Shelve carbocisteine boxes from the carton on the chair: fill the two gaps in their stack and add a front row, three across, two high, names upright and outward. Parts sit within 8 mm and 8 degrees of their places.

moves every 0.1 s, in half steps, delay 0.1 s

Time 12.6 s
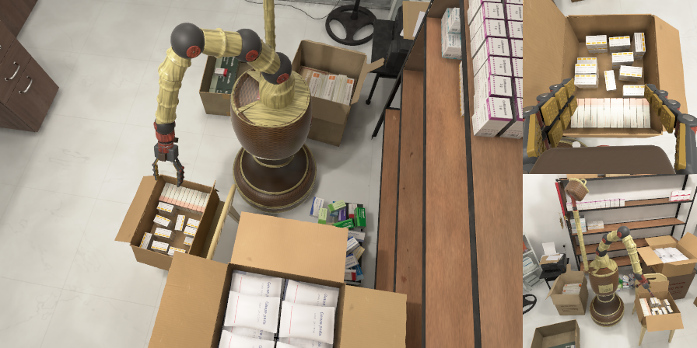C565 R375878418487585449403501525097e428726475

R503538500e499544499
R501538501e497544500
R501536501e497544500
R503538503e497544500
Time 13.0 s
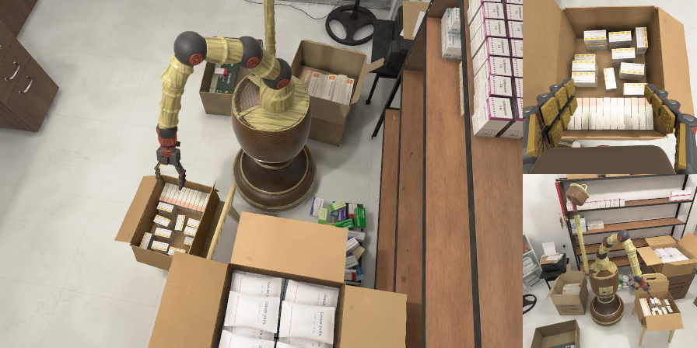C565 R375887418487585449403501525097e429735475

R503538503e497544500
R503540503e496544499
R501538501e497544497
R503536500e499544499
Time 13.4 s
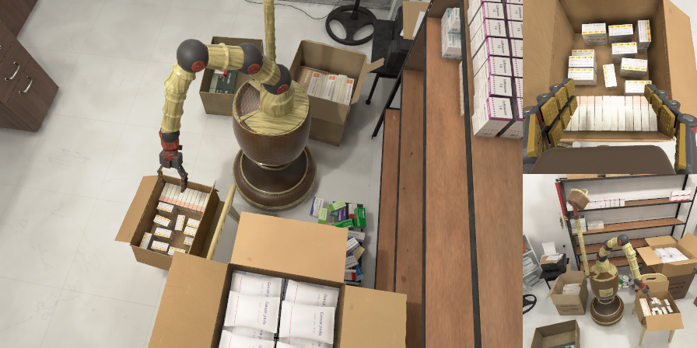C565 R376896419487585449403501525097e428744475

R503536500e499544499
R501536501e499542499
R501538501e496544499
R501534501e499542499
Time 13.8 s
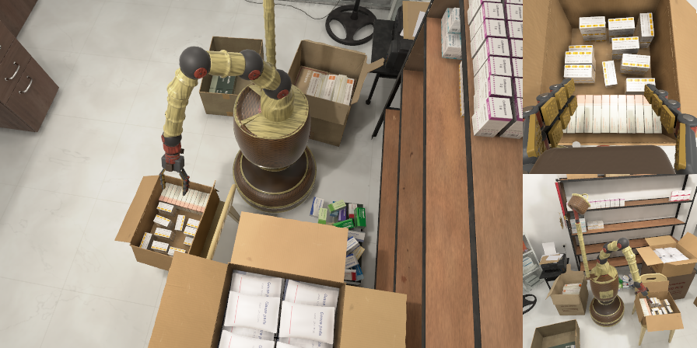C565 R375905418487585449403501525097e429752475

R501526501e503536503
R501514501e504524501
hold
hold
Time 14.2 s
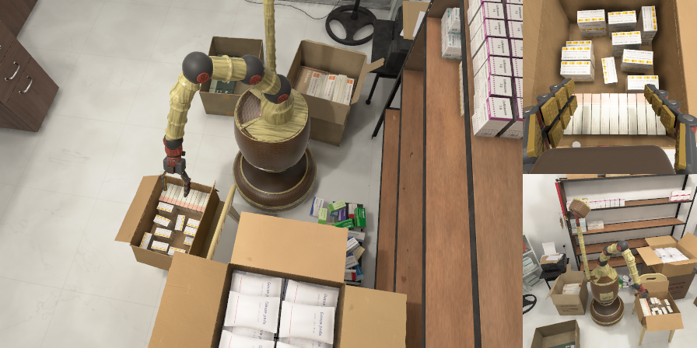C565 R376910418487585449403500525097e429759475

hold
hold
hold
R491498483494500503495
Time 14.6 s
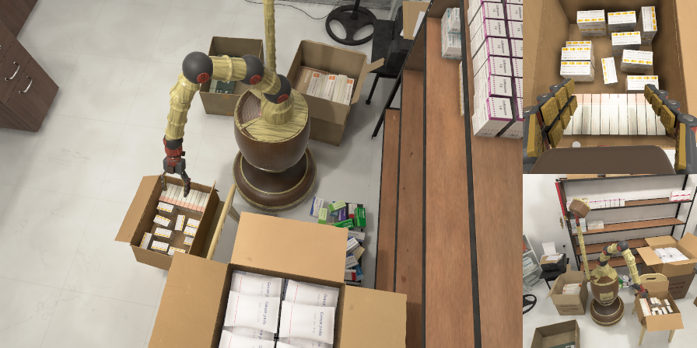C565 R375910418487585449403500525097e429759475

R476498464489500503500
R459504436482500502500
R447508417477500503500
R442518404472498506500
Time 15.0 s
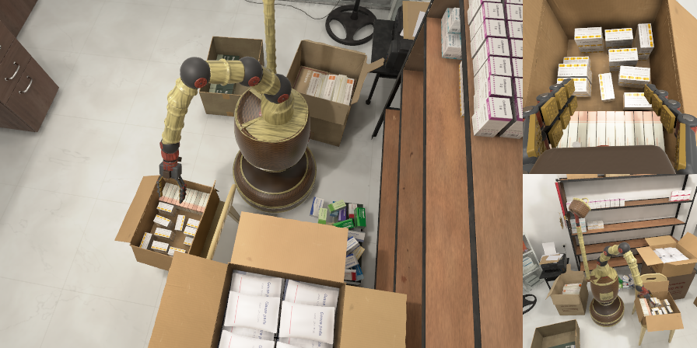C565 R371910411486581443403501525097e426763473

R441526400469498509500
R445542404469500509500
R452558411472500509500
R469578437478502509500
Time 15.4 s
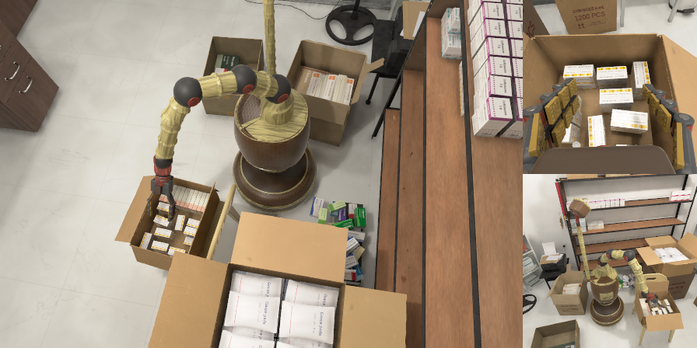C565 R357919388484566427403502523092e417780465

R482586467485502507500
R495574490
R499550499
R501524501
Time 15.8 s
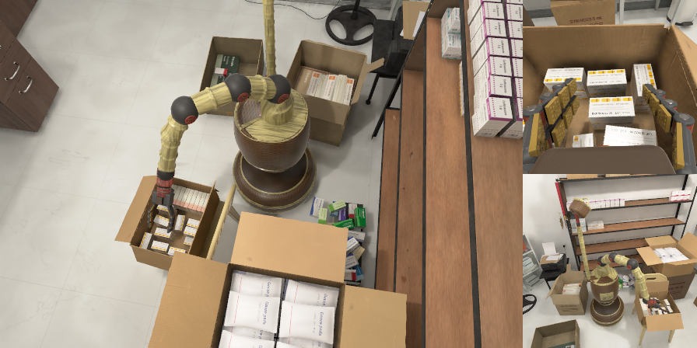C565 R353935381481559421403501524092e410801459

hold
hold
hold
R503514503501502501500
R504532504
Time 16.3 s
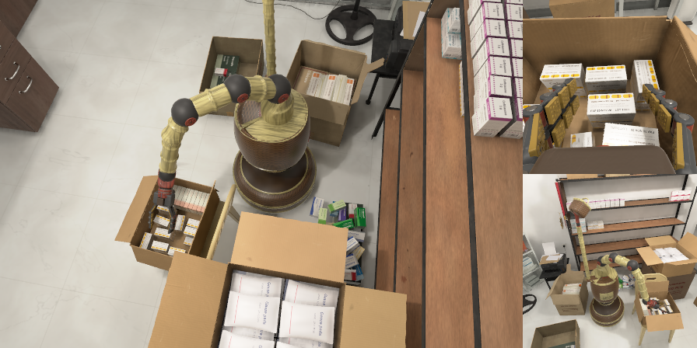C565 R353938381481559421403500524092e409804459

R504546504500504500500
R503544503
R503538503
R503526503
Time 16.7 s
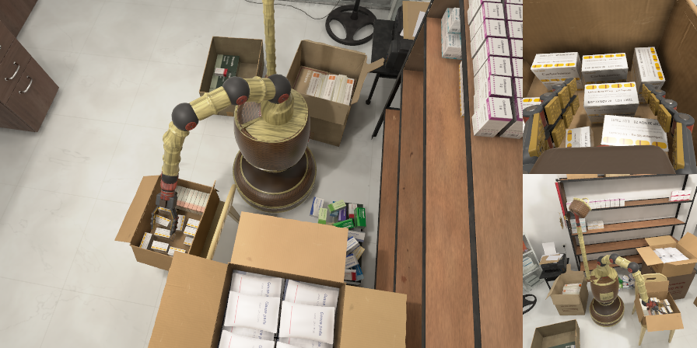C565 R354946381479559422403500526092e408811458

R501512501
hold
hold
R501496501500500500486
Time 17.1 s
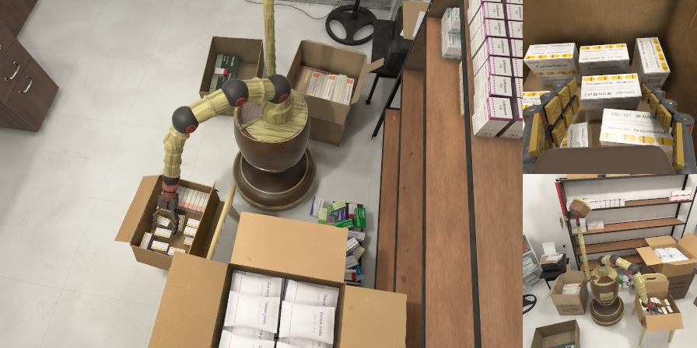C565 R354951381479559422403500526092e407815457

hold
hold
hold
hold
hold
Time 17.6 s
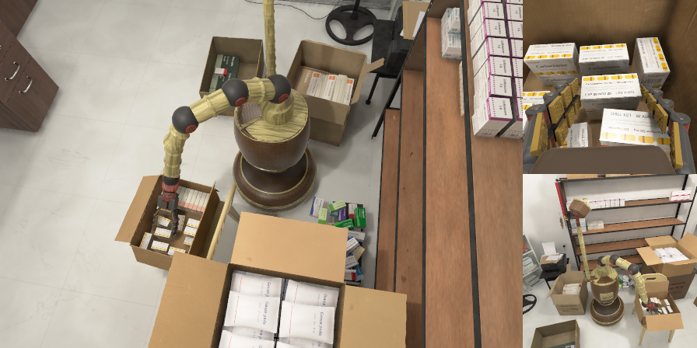C565 R354951382479559422403500526083e407815457

hold
hold
R503492500500500500496
R503472500
R501448501500502500500
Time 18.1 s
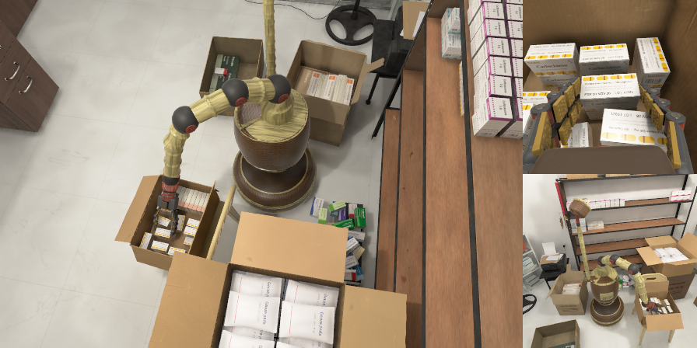C565 R354950381479559422403500526081e407814457

R503428503497506500500
R509422505496514499500
R514424508496524499500
R519426509496532499500
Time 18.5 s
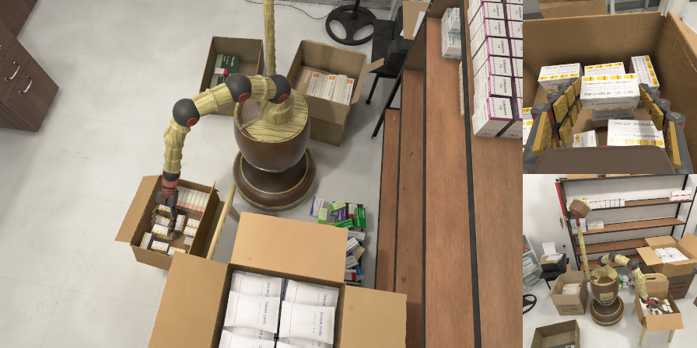C565 R355936382473558423406501533080e411803458

R524428509496536499500
R527424509496536502500
R531416508497536503500
R536406509499534504500
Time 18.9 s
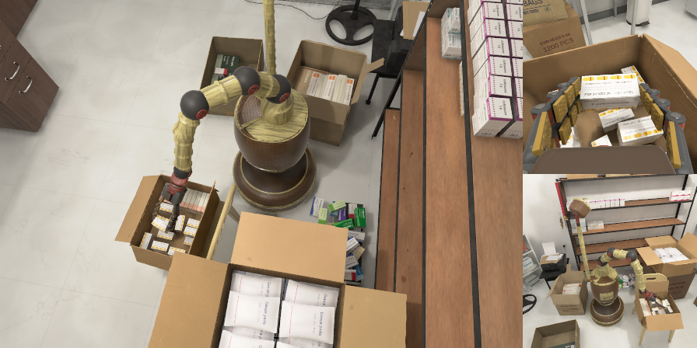C565 R359921384454556431417502556080e422788456

R538398506500530506500
R543394505497524506500
R542392502496514507500
R542392499494504506500
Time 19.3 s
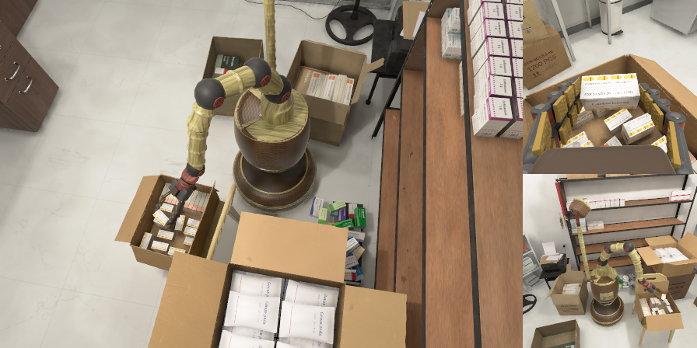C565 R368901386440553441430500571080e439770455

R544392495496498504500
R548392490497494503500
R551394487499492501500
R552396483500492500500
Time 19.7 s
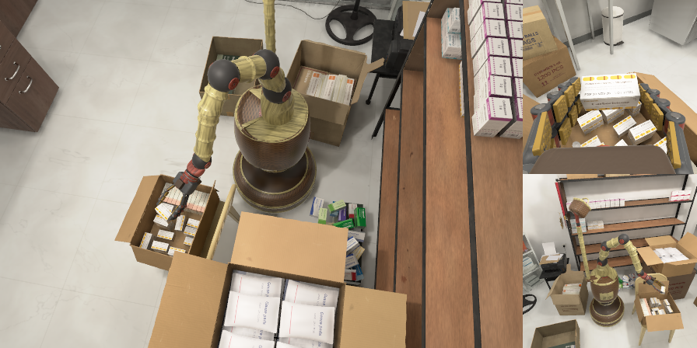C565 R377879385439550439429500570080e453755462

R555398480501492499500
R553404479501490499500
R543422483501490499500
R532444486
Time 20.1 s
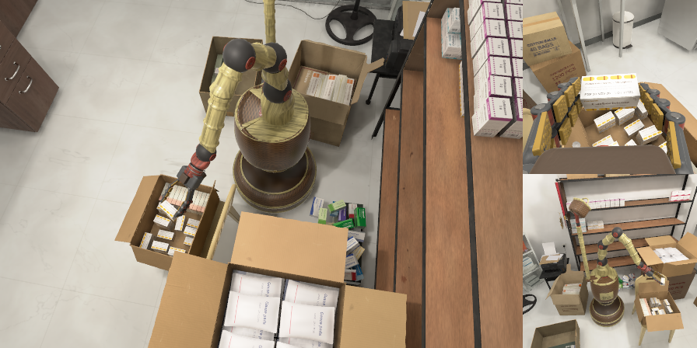C565 R388860381443551436425500566080e468743473

R517468491
R506486497500498500500
hold
R501496501
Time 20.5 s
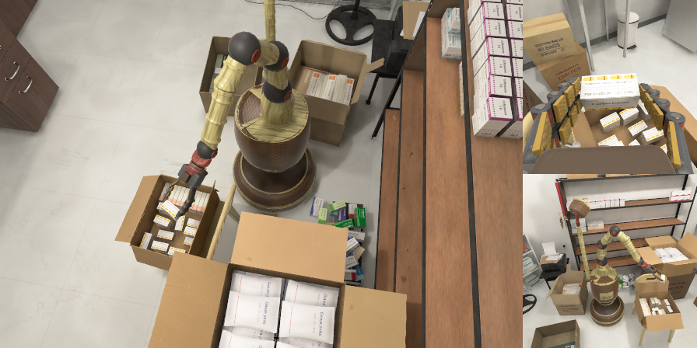C565 R391855380445552435423500564080e472739477

R507494498
R522482482499496501500
R541468462500490500500
R569452439500484500500
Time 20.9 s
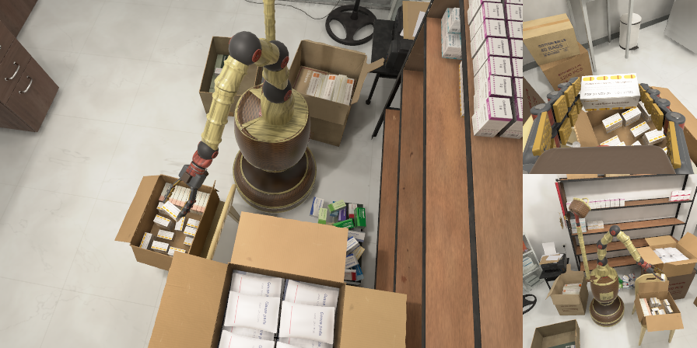C565 R393853377446551433422500563080e473739477

R593440423500480500500
R610436416499476501500
R618436416497474500500
R624438422497474500500
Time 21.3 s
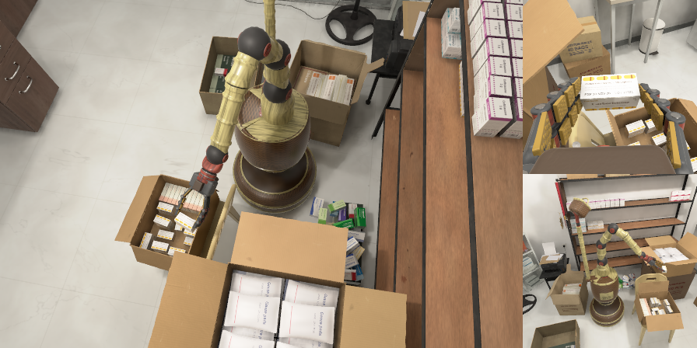C565 R413842361456551426414499551080e481736478

R627442427497474500500
R634446434496474502500
R638448438496474502500
R643452445494474500500
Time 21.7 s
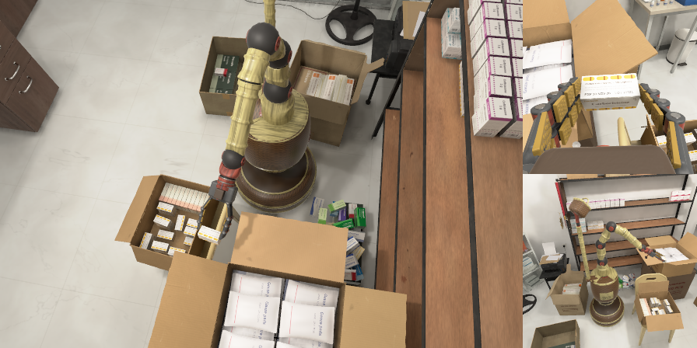C565 R436832348467550420407499537080e488734480

R644456452496472499500
R647462461497472500500
R652464468497474500500
R655468476497474500500
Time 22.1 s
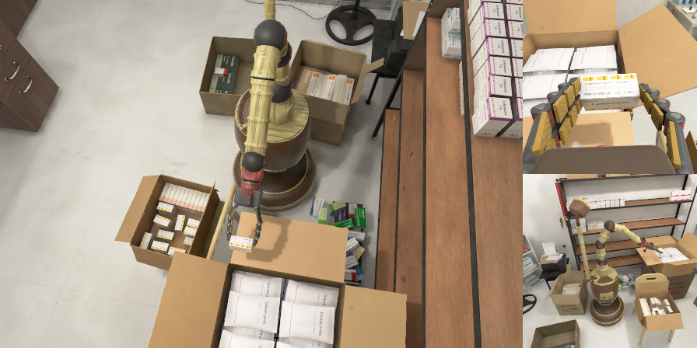C565 R469823336484548414402499518080e494732482

R658468482497472500500
R657472489499472499500
R657474497501474499500
R657476506507474498500
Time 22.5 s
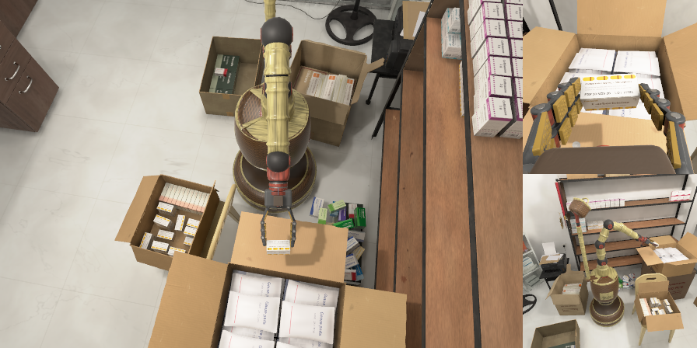C565 R501817332500547412400500500080e499732484

R656476513511474500500
R635476518511476500500
R612478521510480501500
R601480521509484503500
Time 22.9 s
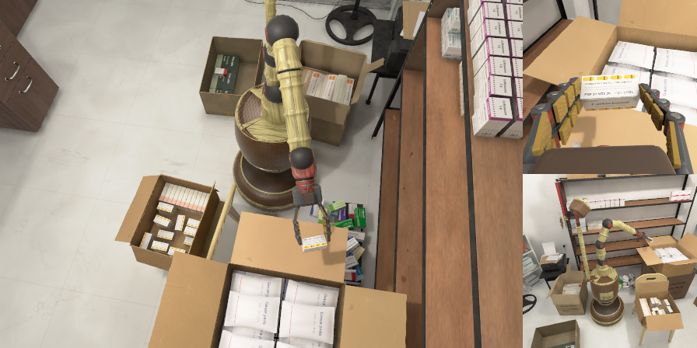C565 R529813335514553417401500483080e503731485

R611476528509482503500
R630470540507478501500
R642462554506476500500
R642460566503474500500
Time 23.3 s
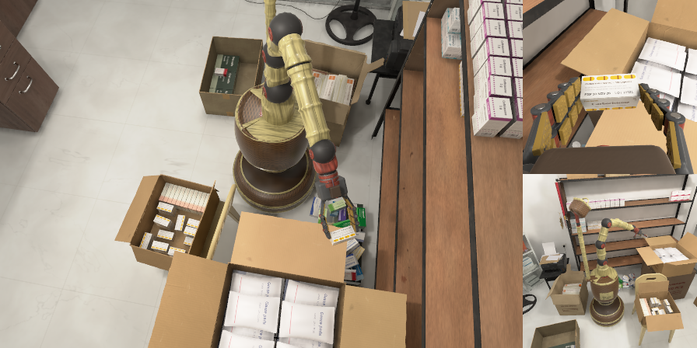C565 R554808341525558423405499469080e506730487

R636460574500474500500
R630458581499474499500
R625456589498474496500
R620458594498472496500
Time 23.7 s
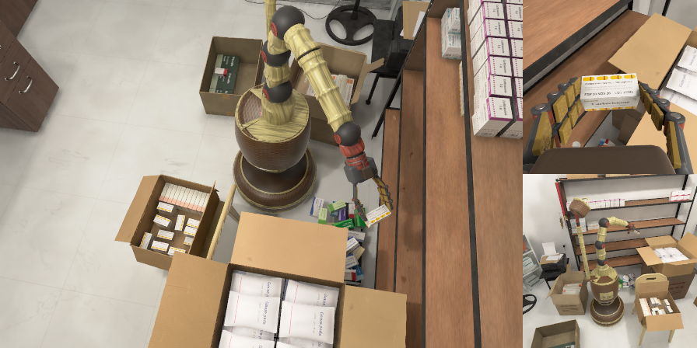C565 R582801356537558428412499453080e507729492

R615462603499472499500
R609464609499472499500
R606470615500472497500
R601474620500472497500
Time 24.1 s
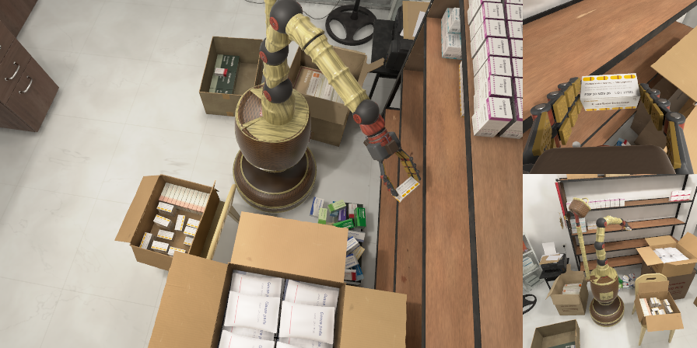C565 R605793377551557435422499438080e506728499

R593480626501472499500
R584482632501472499500
R576482638501472501500
R566486643503472503500
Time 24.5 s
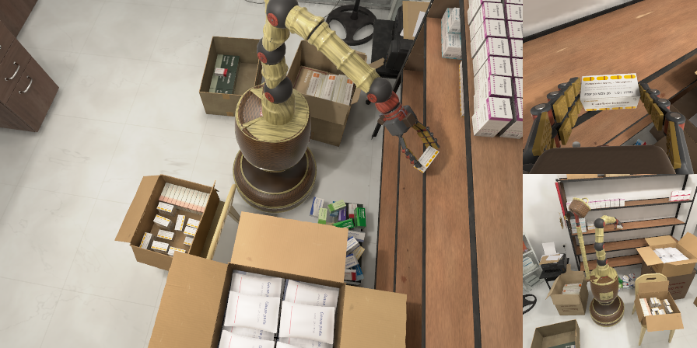C565 R625790403562557446435500424080e503727505

R558486648503470503500
R551490650504470501500
R545488650504470501500e478508512
R541488652503470503500e479508508
